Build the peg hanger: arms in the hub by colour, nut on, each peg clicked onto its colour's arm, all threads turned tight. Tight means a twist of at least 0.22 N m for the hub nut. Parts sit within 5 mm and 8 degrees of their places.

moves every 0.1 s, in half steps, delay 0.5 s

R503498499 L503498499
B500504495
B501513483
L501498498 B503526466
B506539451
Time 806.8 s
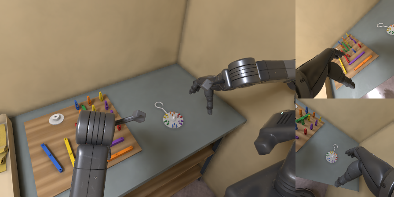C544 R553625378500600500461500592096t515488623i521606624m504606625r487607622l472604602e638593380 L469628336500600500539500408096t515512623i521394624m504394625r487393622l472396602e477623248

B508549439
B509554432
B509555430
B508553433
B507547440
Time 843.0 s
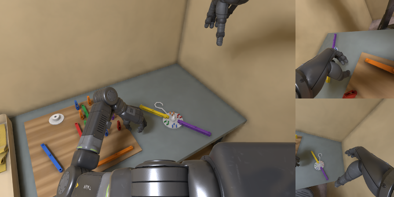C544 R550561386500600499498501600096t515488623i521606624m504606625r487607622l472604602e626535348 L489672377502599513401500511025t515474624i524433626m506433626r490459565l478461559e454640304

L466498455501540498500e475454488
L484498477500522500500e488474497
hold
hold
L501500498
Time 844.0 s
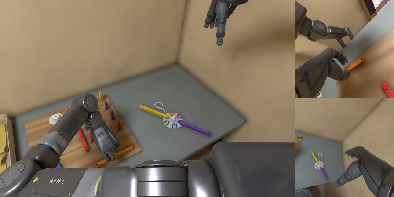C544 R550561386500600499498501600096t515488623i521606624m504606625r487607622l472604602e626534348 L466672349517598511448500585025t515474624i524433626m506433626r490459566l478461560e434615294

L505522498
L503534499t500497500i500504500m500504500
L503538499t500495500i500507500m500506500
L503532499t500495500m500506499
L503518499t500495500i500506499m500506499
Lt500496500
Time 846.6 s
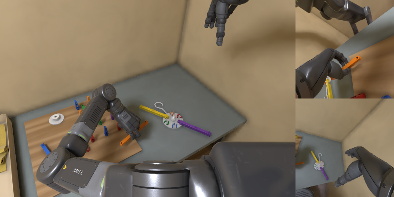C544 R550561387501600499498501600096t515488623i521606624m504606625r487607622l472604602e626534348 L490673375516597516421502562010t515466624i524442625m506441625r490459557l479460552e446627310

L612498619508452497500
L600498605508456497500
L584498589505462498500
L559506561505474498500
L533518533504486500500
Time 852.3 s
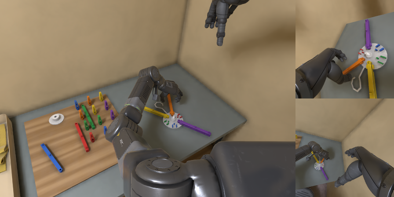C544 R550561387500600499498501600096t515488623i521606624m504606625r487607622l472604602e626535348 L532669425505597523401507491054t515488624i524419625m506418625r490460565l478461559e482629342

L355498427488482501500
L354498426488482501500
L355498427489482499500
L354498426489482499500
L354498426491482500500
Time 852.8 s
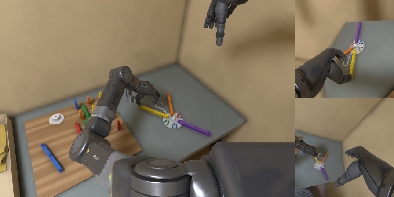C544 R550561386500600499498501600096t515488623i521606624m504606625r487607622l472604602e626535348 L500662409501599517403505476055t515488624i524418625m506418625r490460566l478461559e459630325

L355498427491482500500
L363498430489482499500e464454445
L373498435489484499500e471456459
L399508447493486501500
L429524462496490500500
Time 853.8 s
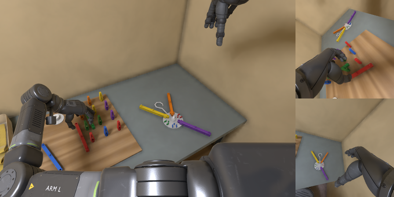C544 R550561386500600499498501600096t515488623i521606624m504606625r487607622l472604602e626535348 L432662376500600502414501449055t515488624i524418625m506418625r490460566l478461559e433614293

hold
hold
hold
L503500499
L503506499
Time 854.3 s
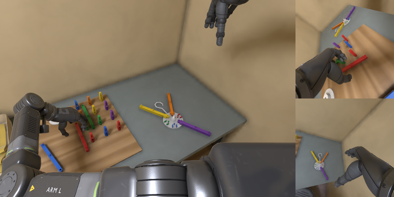C544 R550561386500600499498501600096t515488623i521606624m504606625r487607622l472604602e626535348 L427669373500600500415500447055t515488624i524418625m506418625r490460566l478461559e434616293

L504522500
L503536499
L503546499
L501546498t500496500i500503500m500502500
L504538497t500491500i500508500m500508500
L503522499500498500500t500487500i500512500m500512500
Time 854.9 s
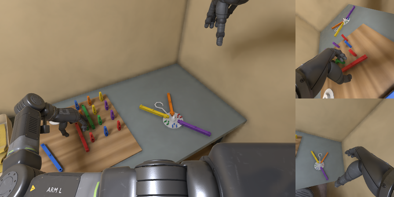C544 R550561386500600499498501600096t515488623i521606624m504606625r487607622l472604602e626535348 L427670373500600500415500447055t515488624i524418625m506418625r490460566l478461559e434616293

L503508499t500489500i500512500m500512500
L501500498t500491500i500512500m500512500
Lt500492500i500512500m500512500
Lt500492500i500506500m500507500
Lt500492501i500506500m500505500
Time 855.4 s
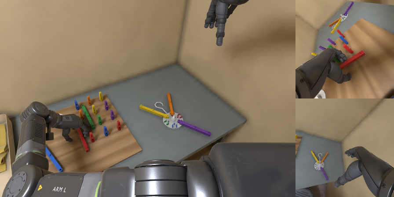C544 R550561386500600499498501600096t515488623i521606624m504606625r487607622l472604602e626535348 L427681373500600500415500447044t515483624i524423625m506423625r490460566l478461559e437621295

Lt501500500m500501500
Lt501496499i499506499m500504499r500500498l501500499
Lt501492496i499507497m500506497r500500497l501500497
Lt501490497i499505498m500505498
Lt501489496i499506498m500506498r500500497
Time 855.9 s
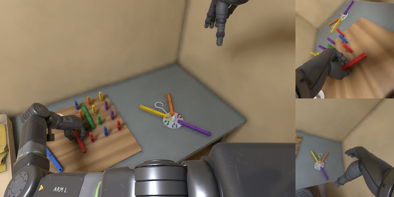C544 R550561386500600499498501600096t515488623i521606624m504606625r487607622l472604602e626535348 L427682373500600500416500446014t515468624i524439626m506440625r490460566l478461559e437621295

Lt501489497r500500497l501499498
Ll501499498
Lr500500497l500499498
hold
Lm499505498r500499497l500500498
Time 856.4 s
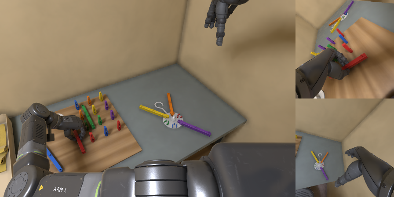C544 R550561386500600499498501600096t515488623i521606624m504606625r487607622l472604602e626535348 L427682373500600500416500446010t515467624i524442625m506442625r490460563l479461557e437621295

L503492499
L503486499r500499498l500499498
L505464498
L511436501500498500500
L530414507500490500500r500499499l500499499
L559408519500480500500
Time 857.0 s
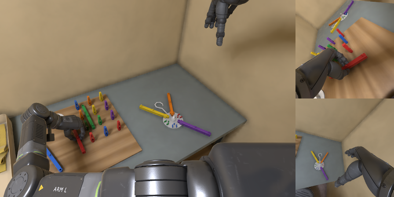C544 R550561386500600499498501600096t515488623i521606624m504606625r487607622l472604602e626535348 L427682373500600500416500446010t515467624i524443625m507443625r490460559l479460554e437621295

L595422532499470497500
L626450542499460497500r499498499e493488486
L645476549499452497500e503506499
L655492552499448497500
L656496554500448496500
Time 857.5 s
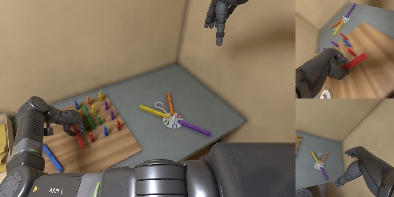C544 R550561386501600499498501600096t515488623i521606624m504606625r487607622l472604602e626535348 L429672374500600500417500444010t515467624i524443625m506443625r490459557l478458552e434617292

L656498554500448496500
L658498555502446496500
L658498555502446496500e585584582
L658496555502446496500e607584593
L656496554502446496500
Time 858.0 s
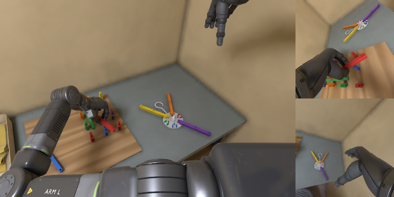C544 R550561386501600499498501600096t515488623i521606624m504606625r487607622l472604602e626535348 L458661384501600499439499420010t515467624i524443625m506443625r490457556l478458551e434616291

L656496554502446496500
L656496554502448496500
L654496553501448498500
L655498552503448499500
L655500552503448499500
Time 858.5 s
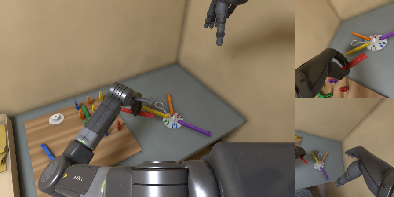C544 R550561386501600499498501600096t515488623i521606624m504606625r487607622l472604602e626534348 L496661397504600500478501402010t515467624i524443625m506443625r490457556l478458551e450633308

L648506548503450499500t500490497
L629520541503458499500e634466548
L596542530503468499500e587462537
L558560519503480499500e543470525
L529564509501490498500e515482514
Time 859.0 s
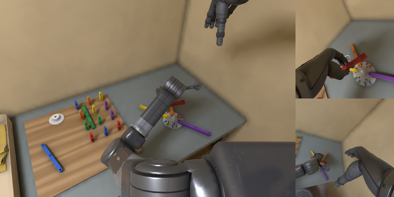C544 R550561387501600499498501600096t515488623i521606624m504606625r487607622l472604602e626534348 L533661411506600503522501402010t515467624i524443625m506443625r490457556l478458551e486643331

L507552503501496498500e499492506
L500530500e493494506
L498512499e493496506
hold
L499500497
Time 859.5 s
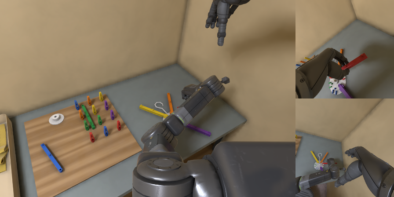C544 R551561386500600499498501600096t515488623i521606624m504606625r487607622l472604602e626534348 L561668420505600506551503414010t515467624i524443625m506443625r490457556l478458551e514636342

hold
hold
hold
hold
L497500496
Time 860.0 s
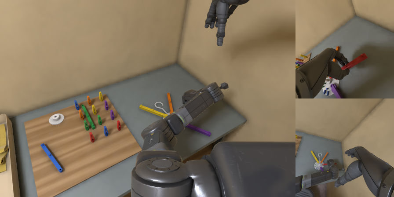C544 R550561386500600499498501600096t515488623i521606624m504606625r487607622l472604602e626535348 L562676421506600507553503415010t515467624i524443625m506443625r490457556l478458551e513634343

L495504496499498502500e496494505
L495512496e493492506
L496516498e495492506
L496518498e497498501
L498512499
L497506501
L496502503
L497500501
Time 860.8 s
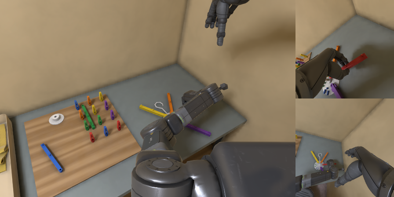C544 R550561386500600499498501600096t515488623i521606624m504606625r487607622l472604602e626534348 L561677421505600506553503415010t515467624i524443625m506443625r490457556l478458551e512634344

hold
L503500493
L505500489
L505500489
hold
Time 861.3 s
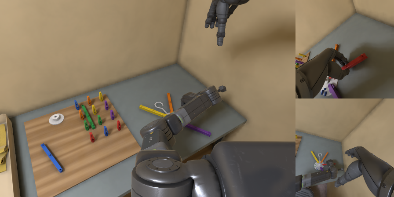C544 R550561386500600499498501600096t515488623i521606624m504606625r487607622l472604602e626534348 L561680421505600506553503415010t515467624i524443625m506443625r490457556l478458551e512634343

L500500500
L499502502499500502500
L498506504496500505500
L499508502494500508500e515482514
L502508501493500510500e516478517
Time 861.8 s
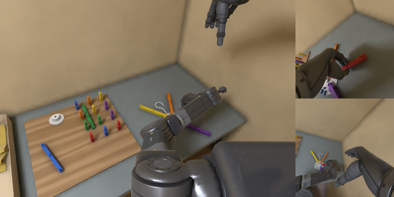C544 R550561386500600499498501600096t515488623i521606624m504606625r487607622l472604602e626534348 L561681420505600506553503415009t515467624i524443625m506443625r490457556l478458551e512634343

L503506499496500509500e514480513
L501504498497500505500e510488507
hold
hold
hold
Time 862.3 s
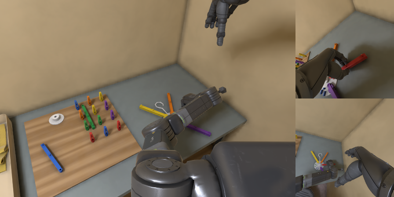C544 R550561386500600499498501600096t515488623i521606624m504606625r487607622l472604602e626534348 L561682421502600504553502415009t515467624i524443625m506443625r490457556l478458551e514633344

Lt501495499i500503499m500503499
Lt501500500i500501500m500501500
Lt500501500i500499500m500499500
Lt500501500i500498500m500498500
Lt500501500i500497500m500497500
Lt500502500i500497500m500497500
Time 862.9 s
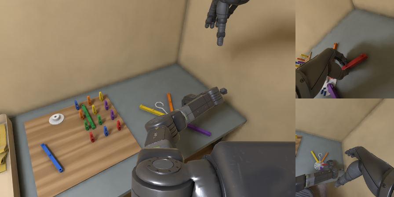C544 R550561386500600499498501600096t515488623i521606624m504606625r487607622l472604602e626534348 L561684421498600502553502415009t515467624i524443625m506443625r490457556l478458551e516630346

Lt500504500i500493500m500494500r500502504l501502502
Lt500503500l500501503
Lt500501500m500496500r500502507l501502505
Lr500500504l500501503
L499494497r500500504
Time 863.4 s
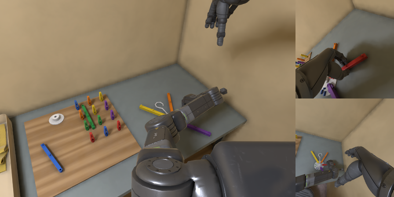C544 R550561386500600499498501600096t515488623i521606624m504606625r487607622l472604602e626534348 L561684421498600502553502415014t515470624i524441626m506441625r490457556l478458551e516630346

L499486497l500500502e497492507
L496464498t500501500m500499500r500500502e483478516
L490436498r500500502e469464527
L468412493l501500502e446466525
L438404486501498498500r500501501e422476516
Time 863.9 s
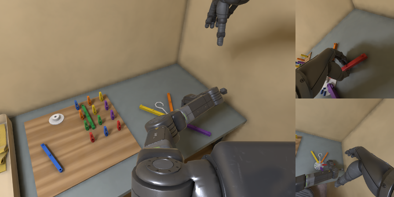C544 R550561386500600499498501600096t515488623i521606624m504606625r487607622l472604602e626534348 L561684421498600501553502415023t515473624i524434626m506434625r490459562l478460556e516630346

L399416481502496496500r500501501e394488500
L364442473502494496500l500501501e370500480
L340468468500492496500e357506461
L333488465501490494500e358508446
L333496460503486495500e364502433
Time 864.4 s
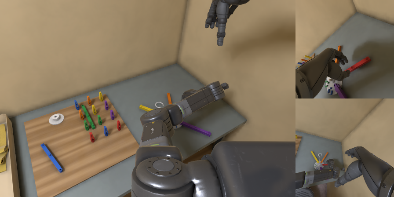C544 R551561387500600499498501600096t515488623i521606624m504606625r487607622l472604602e626534348 L559674420498600502553503415025t515473624i524434626m506433625r490459565l478460558e510625350

L337500456502482496500e376498426
L342498451502478496500e387490422
L345498448504474497500e395486417
L350498442504468495500e405478415
L355498438504462495500
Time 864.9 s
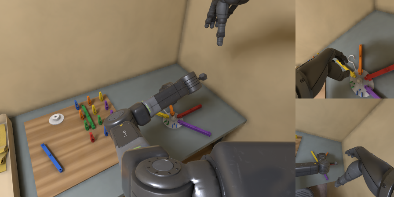C544 R550561386500600499498501600096t515488623i521606624m504606625r487607622l472604602e626534348 L528661415502600503558502418025t515473624i524434626m506433625r490460566l478461560e479625344

L357496432504454495500
L363498426504448497500
L366498419504442497500
L371498412504438497500e451456426
L374498407503432499500e455450428
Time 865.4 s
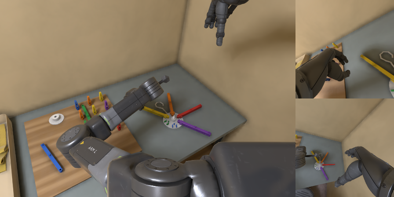C544 R550561386500600499498501600096t515488623i521606624m504606625r487607622l472604602e626535348 L489661403504600507572502431025t515473624i524434626m506433625r490460566l478461560e452622324

L378496402504426500500e461446433
L384498399504420500500e467444438
L386498395504416500500
L391498393504414502500
L395500395504414502500
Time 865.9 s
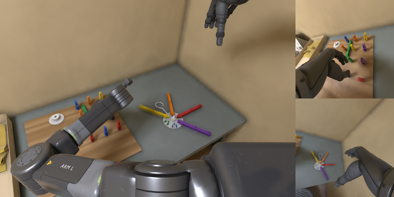C544 R550561386500600499498501600096t515488623i521606624m504606625r487607622l472604602e626535348 L455661385504599513595500468025t515473624i524434626m506433625r490460566l478461560e436614304

L408508405504424502500
L429524426504438502500
L455540450501458503500
L477550474499478502500
L492544489499492502500
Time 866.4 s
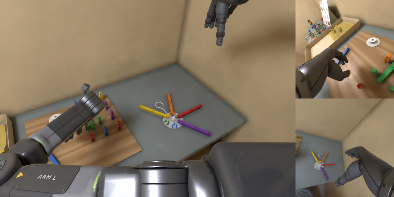C544 R550561386500600499498501600096t515488623i521606624m504606625r487607622l472604602e626534348 L426661361494599516594500533025t515473624i524434626m506433625r490460566l478461560e428600289

L501528498
L503512499
hold
hold
hold
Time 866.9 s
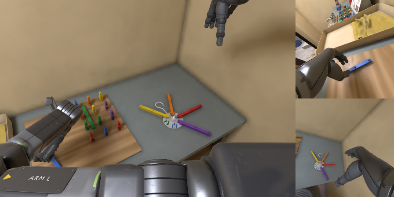C544 R550561386500600499498501600096t515488623i521606624m504606625r487607622l472604602e626535348 L410668345486598514570500572025t515473624i524434626m506433625r490460566l478461560e427594285

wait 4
L504500502490500489500
L501506503480500477500
L500520504478500476500
L500534504484500483500t500498500i500504500m500503500
L502538501491500491500t500496500i500506500m500505500
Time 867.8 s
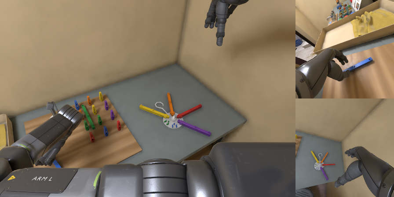C544 R550561386500600499498501600096t515488623i521606624m504606625r487607622l472604602e626535348 L410673345485598514569500572025t515473624i524434626m506433625r490460566l478461560e427597285

L503532499t500496500m500505500
L502520496t500496500i500505500m500505500
L501510498t500496500m500505500
L501500498
Lt501500500i499502500m500501500
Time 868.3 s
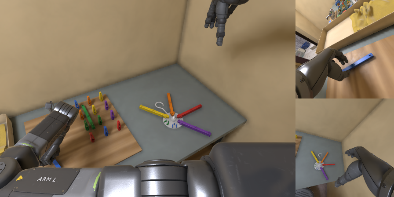C544 R550561386500600499498501600096t515488623i521606624m504606625r487607622l472604602e626535348 L410677345499600502569500572024t515473624i524434626m506434625r490460566l478461560e429604289

Lt501496499i499504499m500502499r500500499l501500499
Lt501491497i499506498m500504498r500500497l501500497
Lt501489497
L503492499m500504498r500500497l501499497
L503486499t501489497i499507498m499505498r500500497l501499497
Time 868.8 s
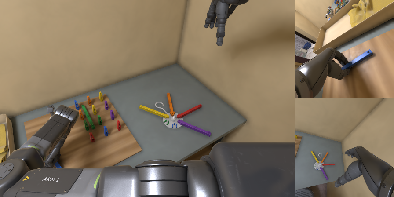C544 R550561386500600499498501600096t515488623i521606624m504606625r487607622l472604602e626535348 L410682345500600500569500572012t515468624i524441626m506441626r490460566l478461560e430608290

L504464500502502501500
L506436501500506500500r500500497l500500498
L516414508500516500500i498506498m500505498r500499497l500500498
L533408518500532500500
L553424528502552501500r500499497l500499498
L570452535502568501500
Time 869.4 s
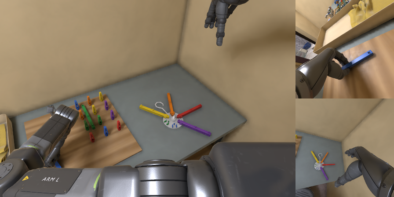C544 R550561386501600499498501600096t515488623i521606624m504606625r487607622l472604602e626535348 L410681345500600500569500572010t515467624i524442626m506442625r490460562l479460556e430607290

L578480541502578501500
L583492544502584501500t501489497r500499499l500499499
L586496543502588501500
L589498542503588499500
L589498542503588499500r499499499
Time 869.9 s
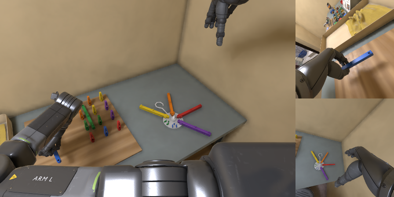C544 R550561386501600499498501600096t515488623i521606624m504606625r487607622l472604602e626535348 L416664349500600501582500557010t515467624i524443626m506442625r490459558l479460553e428598287

L591498541503586499500
L592498539503586499500
L594498536503586499500
L595498534503588499500
L597498533502586496500
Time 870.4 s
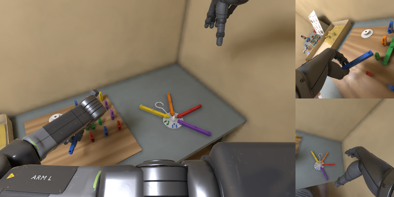C544 R550561386501600499498501600096t515488623i521606624m504606625r487607622l472604602e626535348 L435661359500600502600500492010t515467624i524443626m506442625r490458556l478459551e427596286

L597498533502586496500
L601498530502586496500
L602498528502586496500
L604498527501586498500
L603498525501586498500
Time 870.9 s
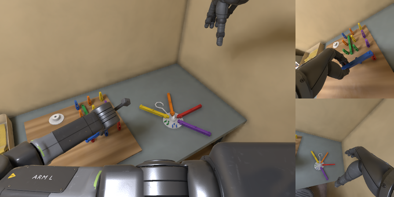C544 R550561386500600499498501600096t515488623i521606624m504606625r487607622l472604602e626534348 L457661368502600502569500427010t515467624i524443626m506442625r490458556l478458551e427597286

L608498525499588497500
L610498521499588497500
L612496520499588497500
L613496518499588497500
L614496517499588497500
